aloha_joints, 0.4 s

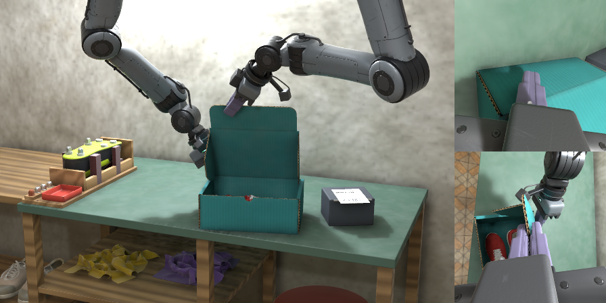R joints 6 23 -58 115 -28 -50 -16, 289 100 308, 26 62 -74, 86 20 48, 7. L joints 21 31 -57 61 -39 -2 97, 409 159 80, 14 -55 -82, 18 -80 57, 0. Torso joints 688. Base. Camera -1396 -601 669, 89 38 -25, 39 -92 0
[0.370, 0.547, -0.997, 1.064, -0.682, -0.038, 1.700, 0.00, 0.098, 0.397, -1.005, 2.011, -0.497, -0.880, -0.282, 0.07, 0.688, 0.000, 0.000, 0.000]

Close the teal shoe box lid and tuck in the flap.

[0.368, 0.548, -0.997, 1.066, -0.682, -0.038, 1.700, 0.00, 0.081, 0.446, -1.102, 2.023, -0.242, -0.820, -0.489, 0.00, 0.688, 0.000, 0.000, 0.000]
